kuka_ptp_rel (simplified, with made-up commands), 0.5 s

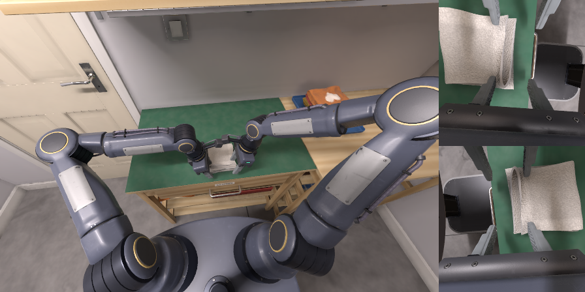R joints 20 27 35 121 -27 42 -56, 366 -110 854, -3 29 -96, 100 -1 -3, 54. L joints 24 66 72 117 -74 68 -5, 366 -6 841, -1 -29 -96, -100 0 1, 55. Torso joints 447. Base. Head -7 54. Camera 45 -9 1450, 58 -7 -81, -12 -99 0

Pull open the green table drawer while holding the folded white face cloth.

R: PTP_REL {A1 10.14, A2 -9.44, A3 4.38, A4 1.61, A5 8.58, A6 6.29, A7 -11.92}
R: GRIP(47.0)
L: PTP_REL {A1 -0.02, A2 -1.66, A3 1.92, A4 2.86, A5 4.27, A6 0.19, A7 2.57}
